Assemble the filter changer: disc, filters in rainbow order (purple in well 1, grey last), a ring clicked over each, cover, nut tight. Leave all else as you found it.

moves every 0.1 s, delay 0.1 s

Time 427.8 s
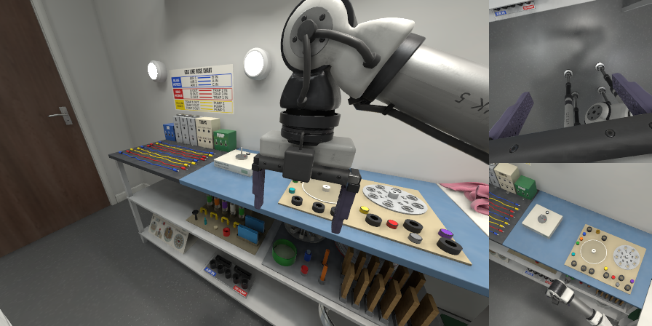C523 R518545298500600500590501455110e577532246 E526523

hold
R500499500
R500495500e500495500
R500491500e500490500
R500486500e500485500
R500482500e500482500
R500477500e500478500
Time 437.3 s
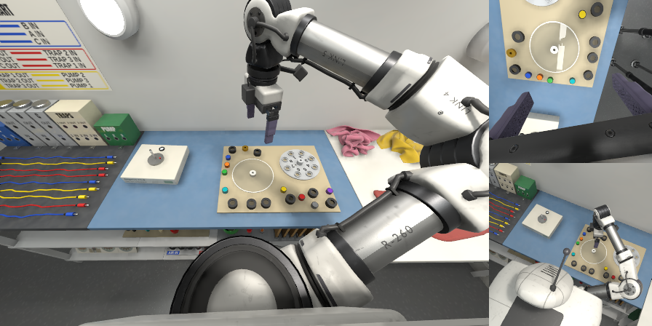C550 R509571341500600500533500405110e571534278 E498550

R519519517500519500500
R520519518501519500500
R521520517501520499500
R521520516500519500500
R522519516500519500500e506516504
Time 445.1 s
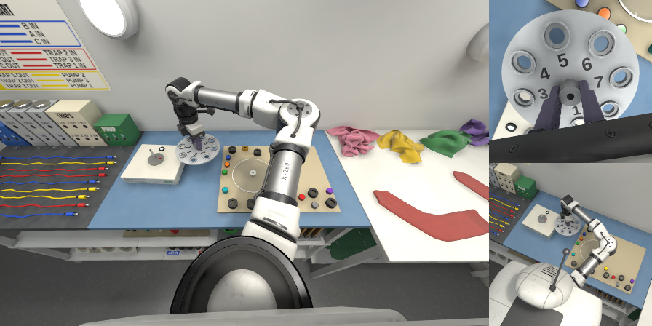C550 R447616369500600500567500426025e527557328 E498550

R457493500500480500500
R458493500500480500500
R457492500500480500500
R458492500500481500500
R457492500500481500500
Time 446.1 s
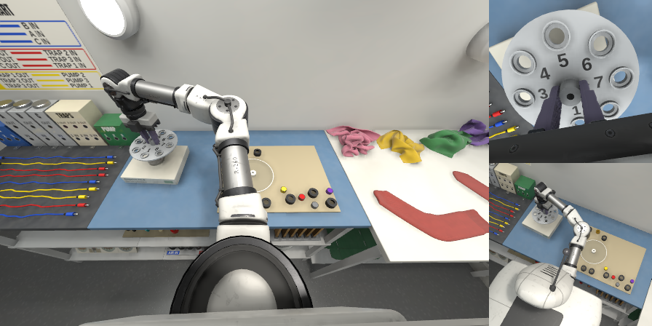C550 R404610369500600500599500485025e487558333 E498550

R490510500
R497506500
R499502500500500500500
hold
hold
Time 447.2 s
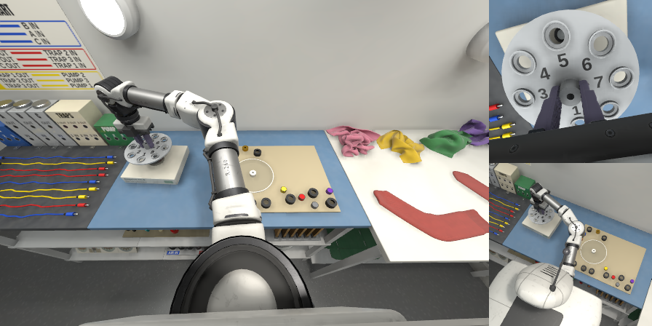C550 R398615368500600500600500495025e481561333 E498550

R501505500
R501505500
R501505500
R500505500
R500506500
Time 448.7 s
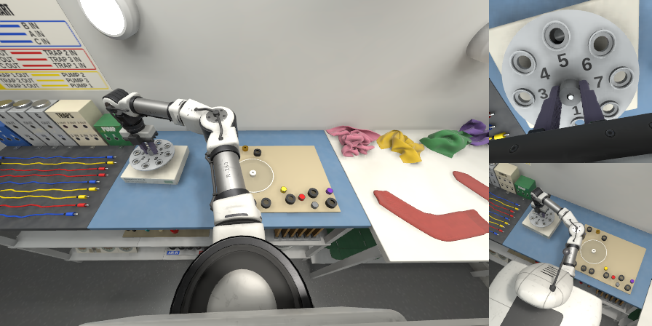C550 R398624368500600500600500494025e482565333 E498550

R500506500
R500505500
R500505499
R500505499
R500506500
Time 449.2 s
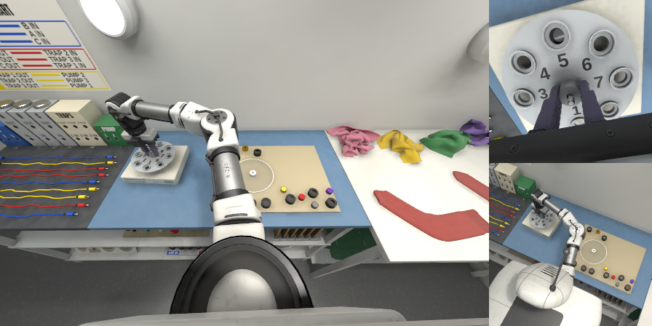C550 R398628368500600500600500495025e482567333 E498550

R500506500
R500505500
R500505500
R500504500
hold
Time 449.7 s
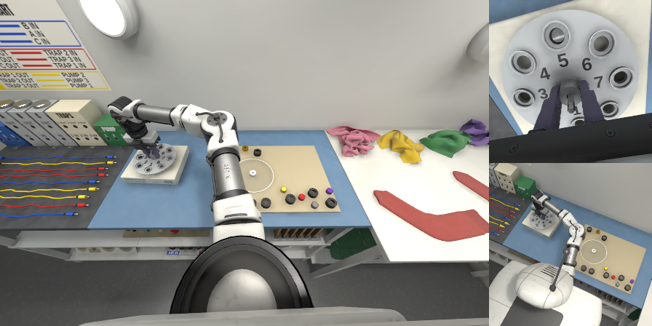C550 R398631368500600500600500494025e482568334 E498550

hold
R500500500500500500500
hold
hold
hold
R500500500500500500512
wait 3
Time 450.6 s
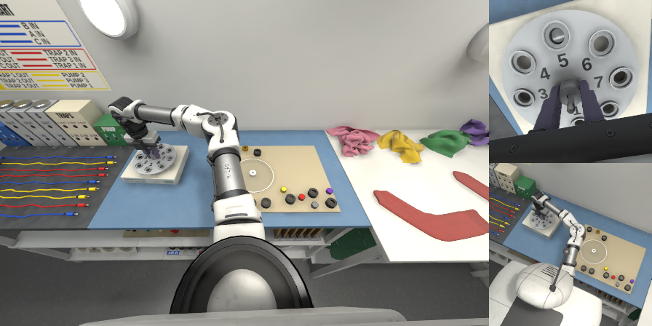C550 R398631368499600500600501494025e482568334 E498550

hold
hold
R500498500
R500492500
R501481500
R502464500
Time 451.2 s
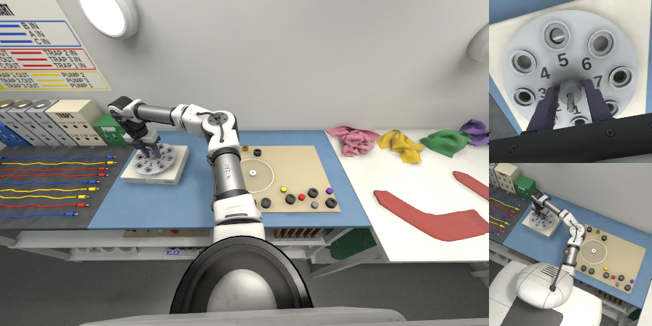C550 R398630368500600500600500494037e482568334 E498550

R510456498
R528465494500501499500
R546483491499502499500
R557497490499503500500
R559504489499503500494
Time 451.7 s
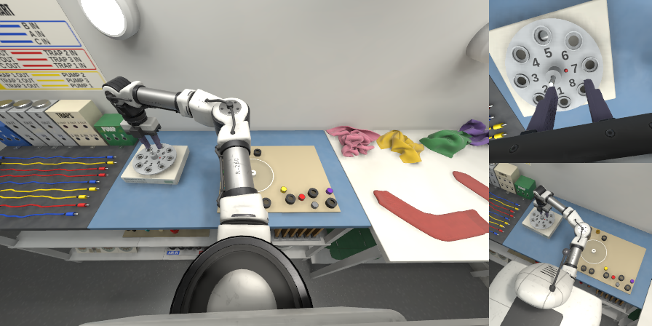C550 R408614366500600501600500493037e493559334 E498550

R559507488500503500500
R558507488500503500500
R559507489499503500500
R559507489499503500500
R559507489499503499500
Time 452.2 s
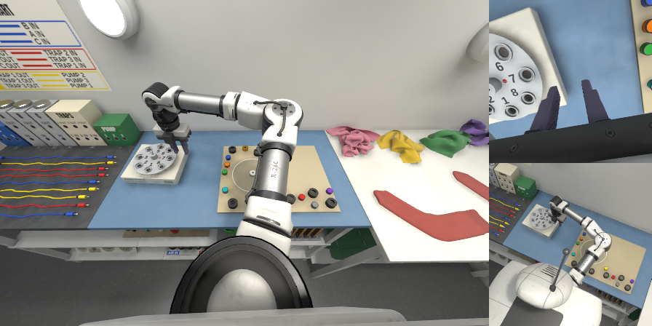C550 R438616360500600501599501488031e523559330 E498550

R558507488499503499500
R558507488499503500500
R558507489500503500500
R558507489500503500500
R558507489
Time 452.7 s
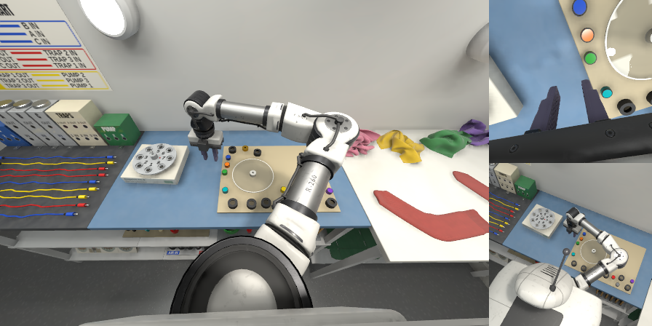C550 R467620355499600500598501483031e550560317 E498550

R558507489499502499500
R558506489499503499500
R557506489500503500500
R558507489500503500500
R558507489500503500500e529509454
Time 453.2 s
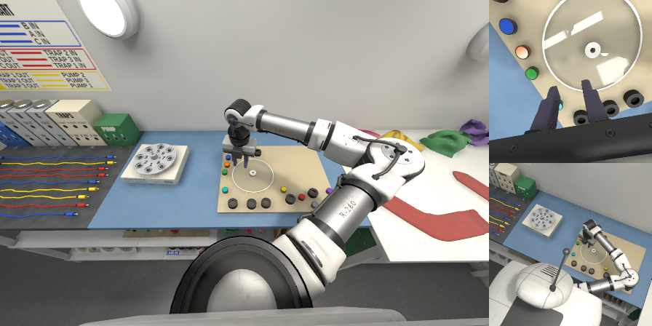C550 R497623349500600500598500478031e570562296 E498550

R558507489499503500500
R557506489499503500500
R558507489500503499500
R558507489500503499500
R558507489500503499500
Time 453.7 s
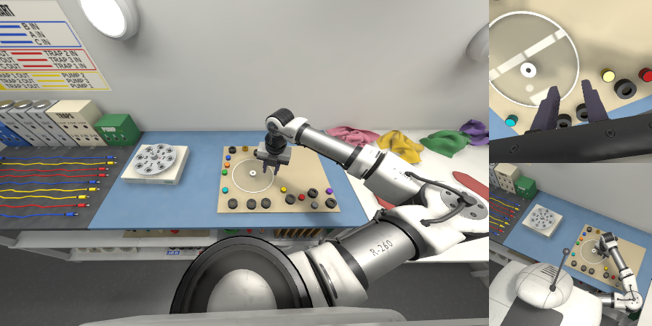C550 R526627344499600500596501473031e583566273 E498550

R558506489500503500500
R557506489500503500500
R557507489500503500500
R558507489500503499500
R558507489500503499500
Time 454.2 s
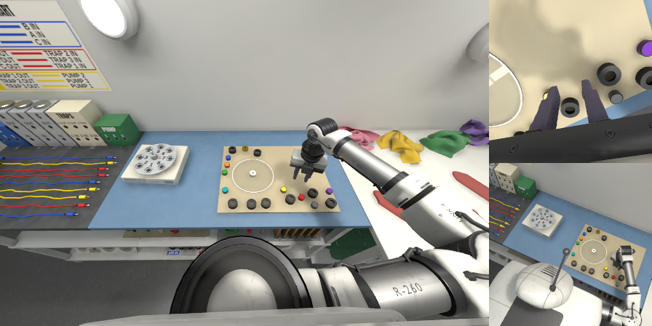C550 R555630338499600500595501469031e587568253 E498550

R555508489e501508478
R549511491500502500500
R539513493500502500500
R524513496
R512511497
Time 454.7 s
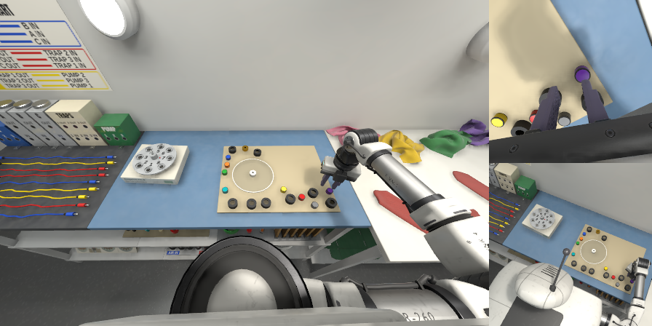C550 R581635333500600500594501465031e587571242 E498550

R504507499
hold
hold
hold
hold
R500503500
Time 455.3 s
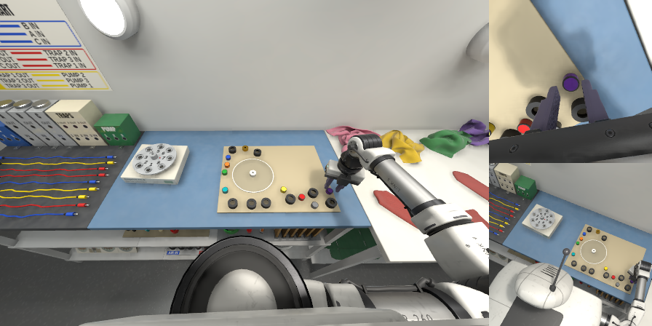C550 R584638332500600500593500464031e588572242 E498550

R501507500
R501510500
R500511501
R500509500
R500507500
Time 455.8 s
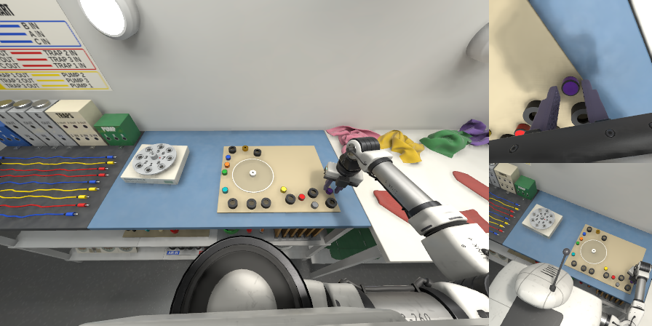C550 R584641332500600500593500464031e588574242 E498550

hold
hold
hold
R500500500500500500487
hold
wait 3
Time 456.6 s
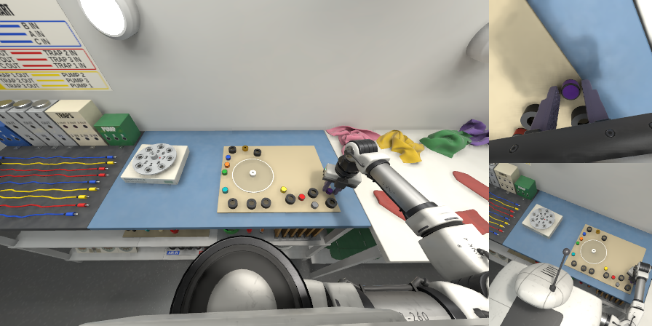C550 R585643332500600500593500464031e588575242 E498550

hold
R500495500
R500487500
R491478501
R476473502
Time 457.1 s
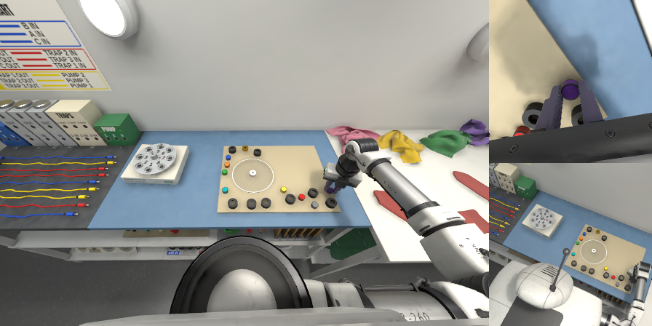C550 R584641332500600500593500464023e588574242 E498550

R460475504
R449484505
R443492506
R440496506
R440496506
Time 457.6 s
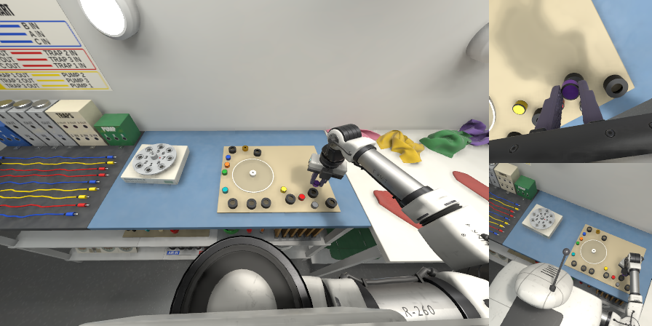C550 R564631334500600500593500464023e587568247 E498550

R441496506e497499530
R441496506e495501535
R440496506
R440496506
R441496506
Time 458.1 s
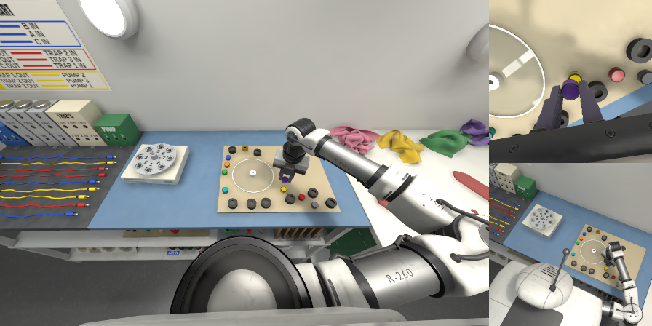C550 R534629337500600500593500464023e585567263 E498550

R441496506
R441496506
R441496506
R441496506
R441496506
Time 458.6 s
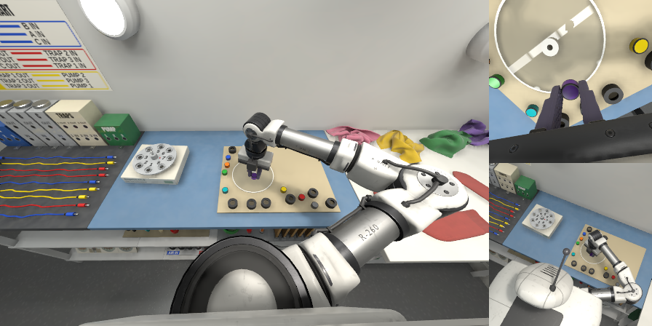C550 R504627340500600500593500464023e577564286 E498550

R440496506
R440496506
R441496506
R441497506
R441497506
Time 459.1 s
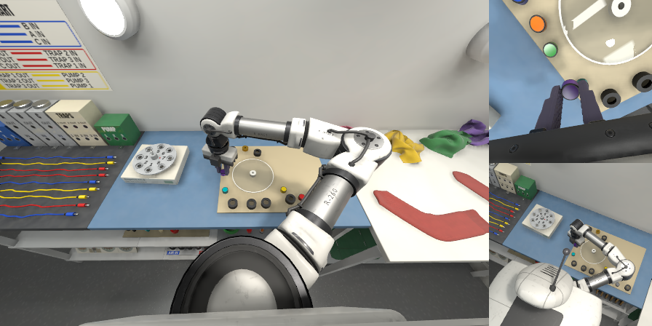C550 R474625343500600500593500464023e558562310 E498550

R441496506
R441496506
R441496506
R441496506
R441496506501501500500
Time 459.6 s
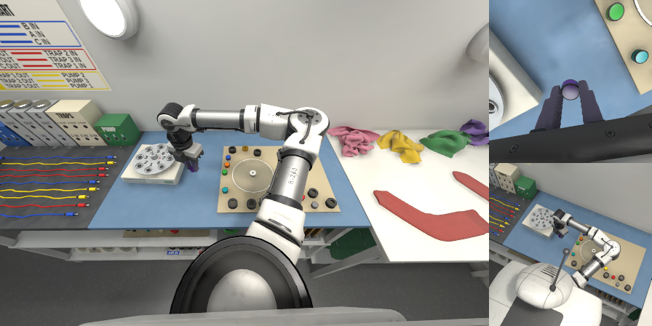C550 R444624346500600499593500464023e532561327 E498550

R440496506
R440497506
R441497506
R445499506
R451503505
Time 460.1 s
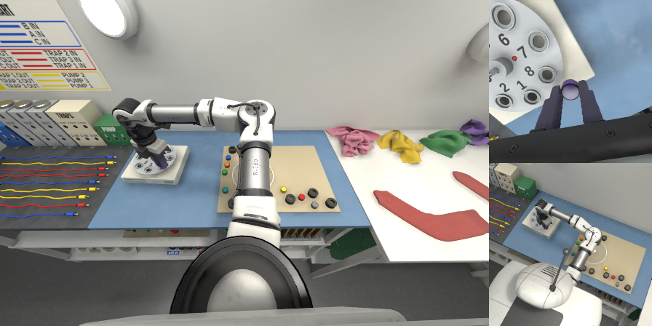C550 R414622349500600500593499464023e503561334 E498550

R463507504
R478510503
R491508502
R498504501
hold
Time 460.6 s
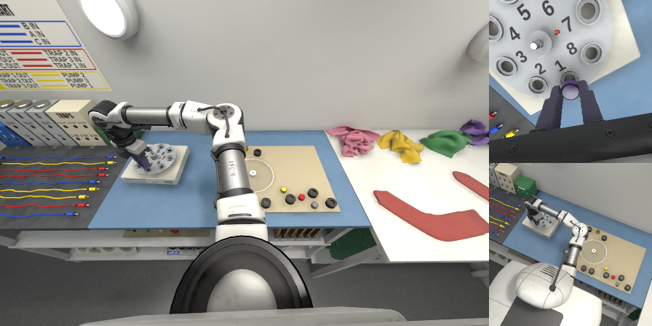C550 R397625351500600500593500464023e486563334 E498550

hold
R500505500
R501509500
R501511500
R500508501
R500507501
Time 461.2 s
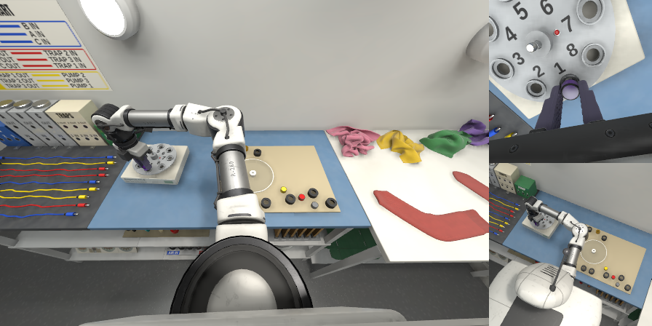C550 R397628351500600500593500464023e486565334 E498550

R500506500
hold
R500501500
hold
hold
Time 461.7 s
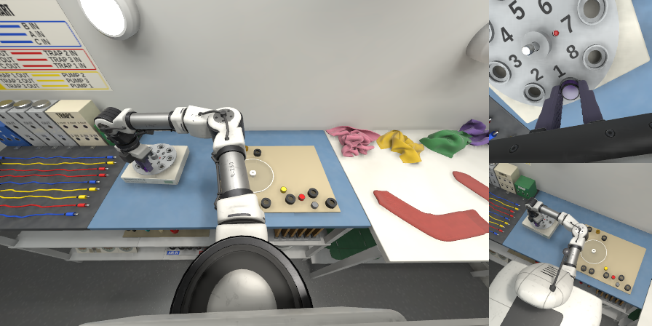C550 R397630351500600500593500464023e486566334 E498550

R500501500500500500510
R500501500500500500508
hold
hold
hold
hold
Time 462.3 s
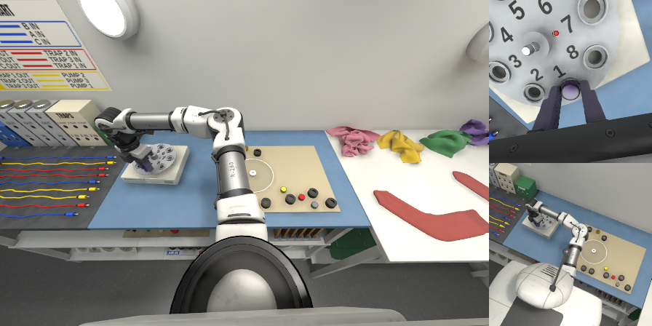C550 R397630351500600500593500464031e486566334 E498550

R500495500
R500488500
R509481503
R524479508
R540484514e536496502
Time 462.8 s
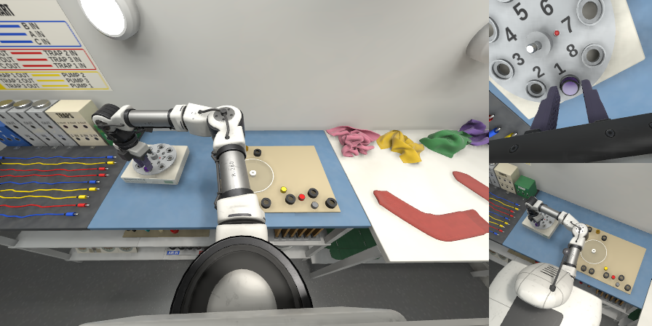C550 R398626351500600500593500464031e487564334 E498550

R549494516e544501501
R553504518e546502499
R553508517e548502496
R553509517
R553509517
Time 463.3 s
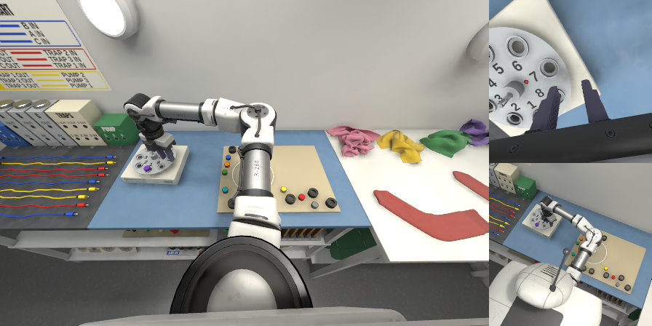C550 R422624359500600500593500464031e509563334 E498550

R553509518
R553509518
R553509518
R553509518
R553510518
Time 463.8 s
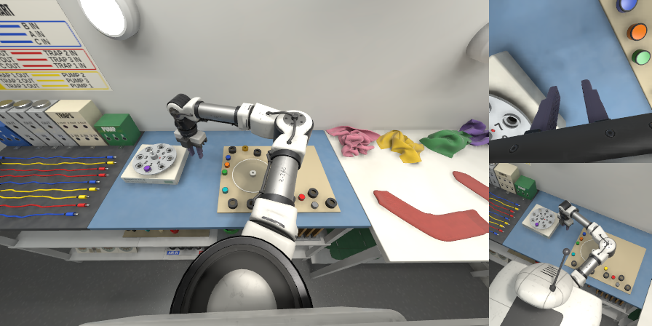C550 R449628368500600500593500464031e530565328 E498550

R552510517
R548512516
R542514514
R530514510
R517512506
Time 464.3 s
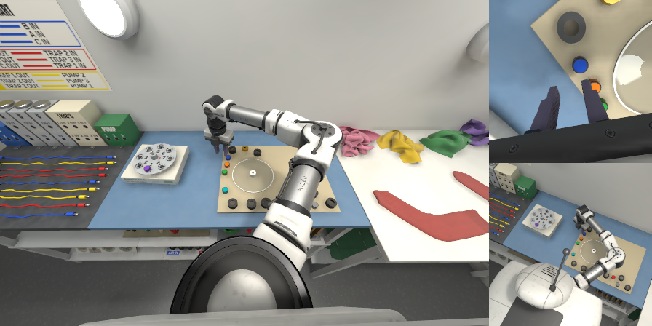C550 R474634376500600500593500464031e545568321 E498550

R507509502
hold
hold
hold
R499504501
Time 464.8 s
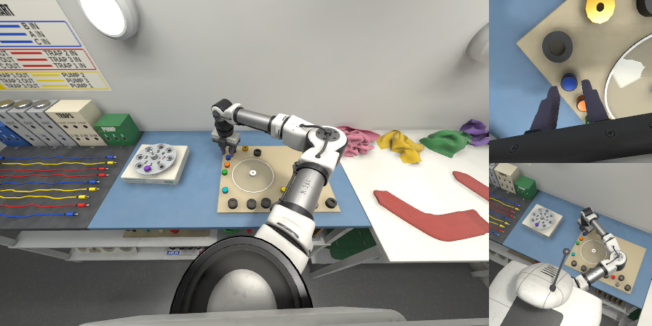C550 R478638378500600500593500464031e547570320 E498550

R498508502
R499511501
R499511501
R500509500
R500507500
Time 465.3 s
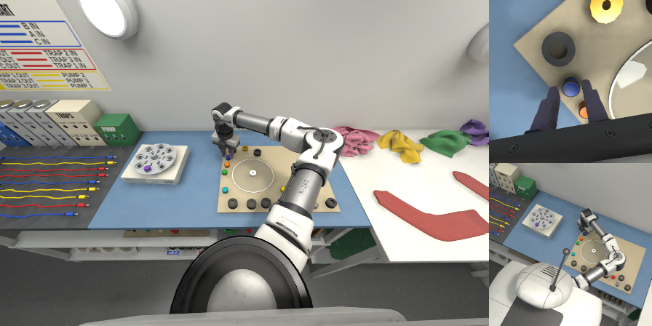C550 R478642379500600500593500464031e547572320 E498550

hold
hold
R500500500
R500500500500499500487
hold
hold
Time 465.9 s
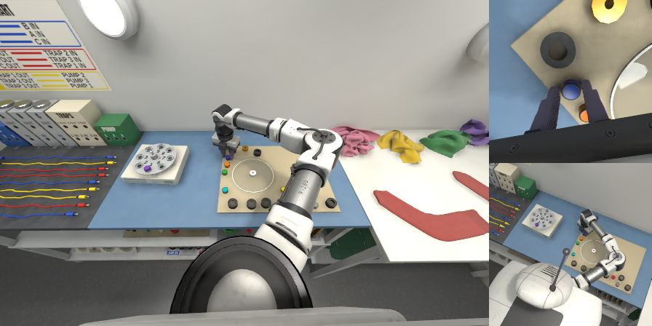C550 R478643378500600500593500464031e547573320 E498550

hold
hold
hold
R500496500
R500489500
R494479499
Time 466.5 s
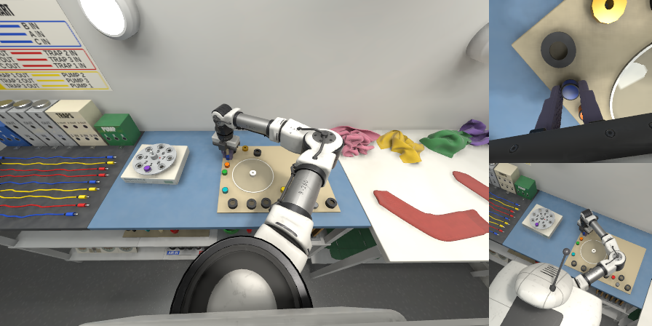C550 R478642378500600500593500464023e547573320 E498550

R483470496
R468467493
R456473490
R449480488
R447484487
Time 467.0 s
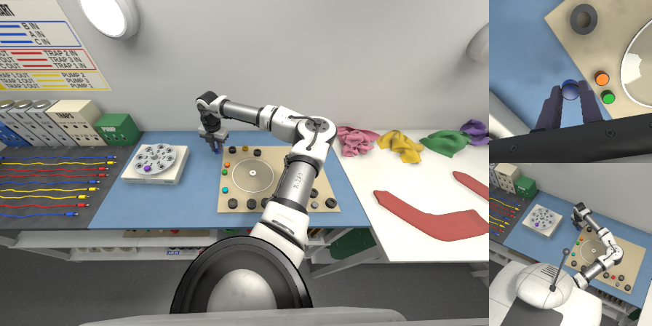C550 R464629375500600500593500464023e541566323 E498550

R447484487
R447484488
R447485488
R447485488
R447485487
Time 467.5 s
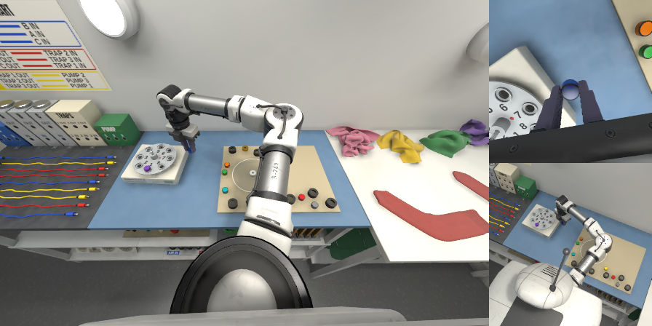C550 R437621369500600500593500464023e522562331 E498550

R447484487
R447485487
R447485488
R447485488
R447486488
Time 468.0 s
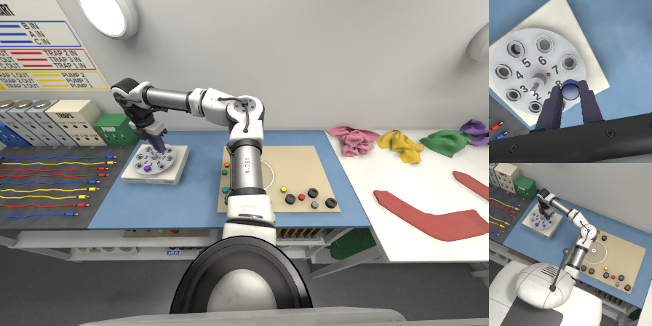C550 R410613362500600500593500464023e499558334 E498550

R448495488
R451509488
R461523491
R476532494
R489531498
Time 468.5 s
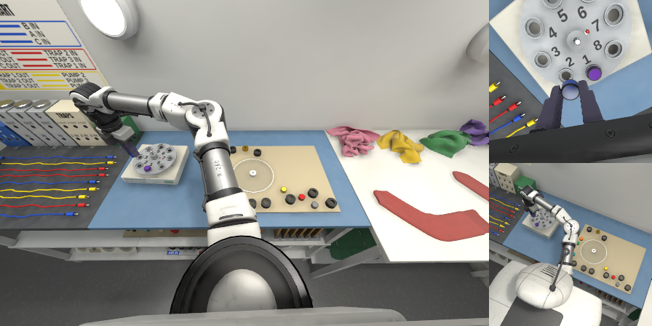C550 R387616357500600500593500464023e475560331 E498550

R496523499
R499513500
hold
hold
hold
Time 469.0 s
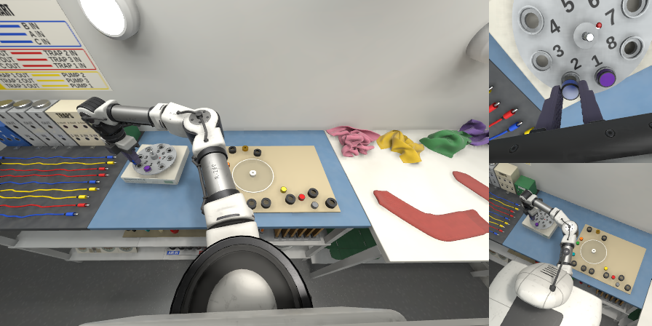C550 R385625357500600500593500464023e472565331 E498550

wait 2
R501505500
R501509500
R501511500
R500509500
R500508500
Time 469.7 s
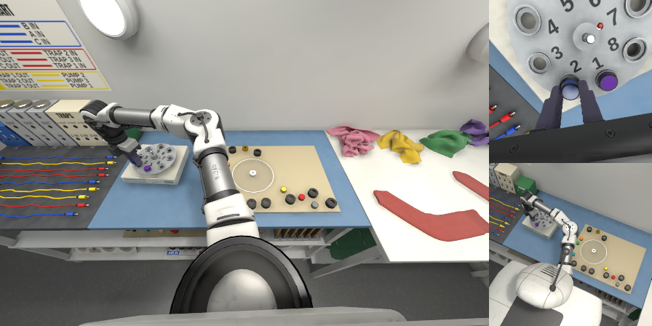C550 R386628356500600500593500465023e473566331 E498550

R500506500
R500504500
hold
hold
R500500500500501500510
R500500500500501500508
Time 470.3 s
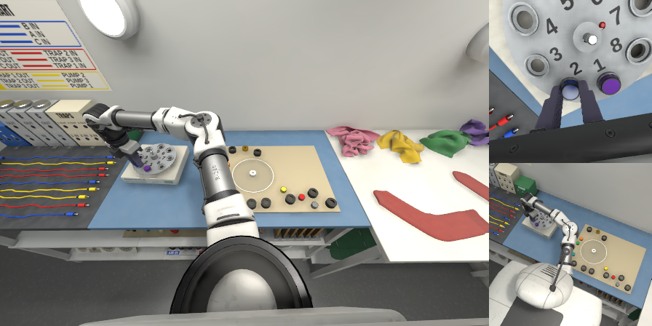C550 R386630356500600500593500464023e473567331 E498550

hold
hold
hold
hold
R500499500
R500493500
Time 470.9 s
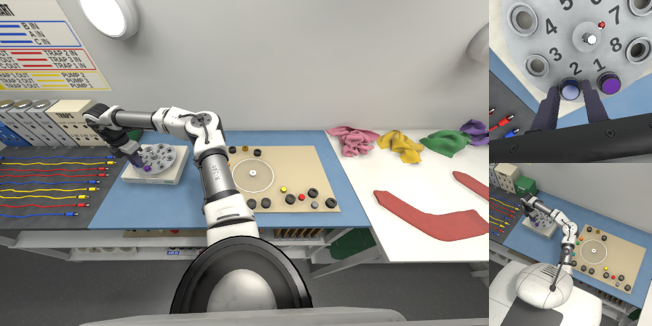C550 R386630356500600500593500464031e473567331 E498550

R503485500
R515478497
R530476492
R544485489
R551497487
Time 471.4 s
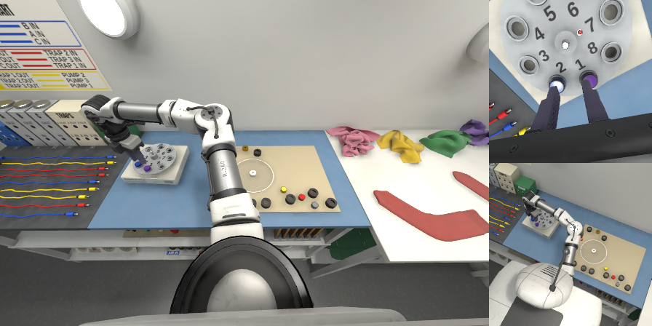C550 R393621354500600500593500464031e479563333 E498550

R554506487e557502504
R555508486
R555509486
R555509486
R554509486
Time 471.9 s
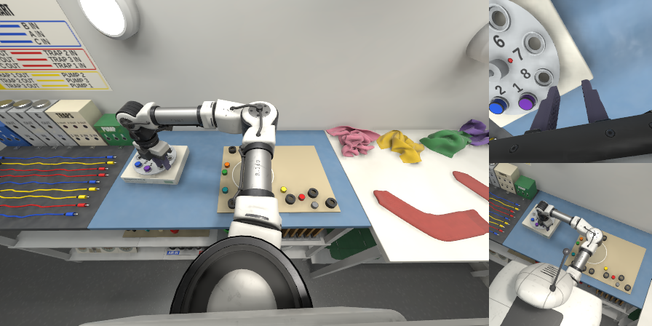C550 R421624348500600501593501464031e507562334 E498550

R554509486
R554509486
R554509486
R554509486
R554509486
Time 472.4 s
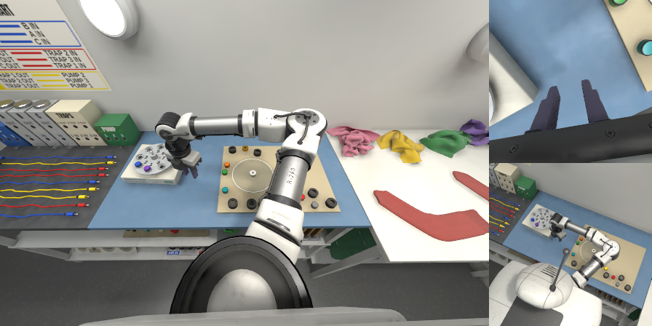C550 R448629341500600501593501464031e534562326 E498550

R554509486
R552510487
R545512489
R536514491e530509474
R523514494
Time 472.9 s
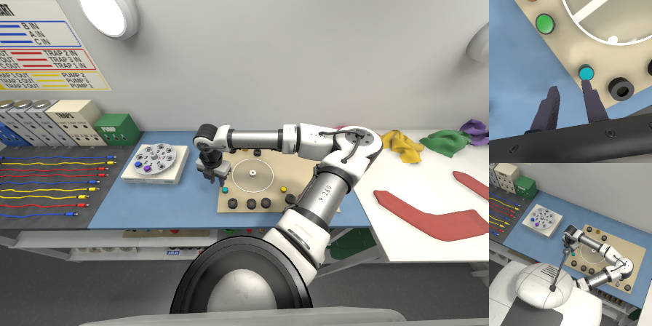C550 R473634335500600501593501464031e558563311 E498550

R512512496
R504507499
hold
hold
hold
R500503501
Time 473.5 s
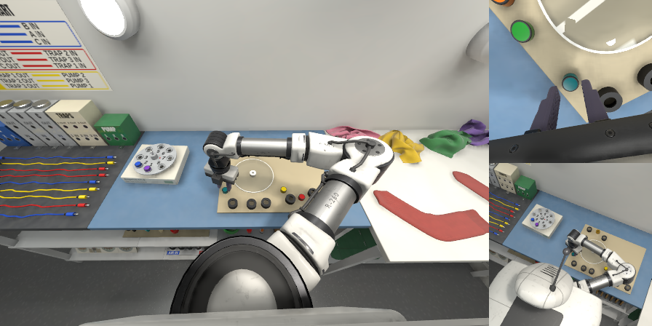C550 R478638333500600500593500464031e563567306 E498550

R500507501
R500511500
R500512500
R500510500
R500506500
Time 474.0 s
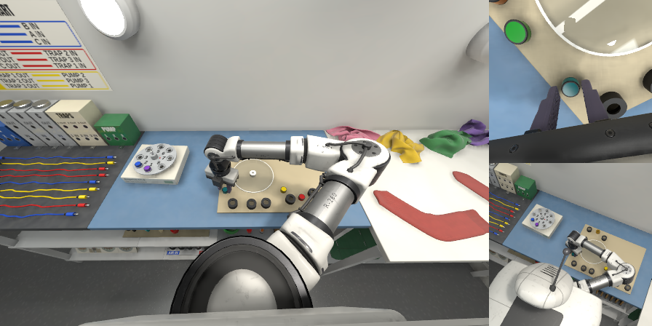C550 R478642333500600500593500464031e563568306 E498550

R500503500
hold
hold
R500500500500500500487
hold
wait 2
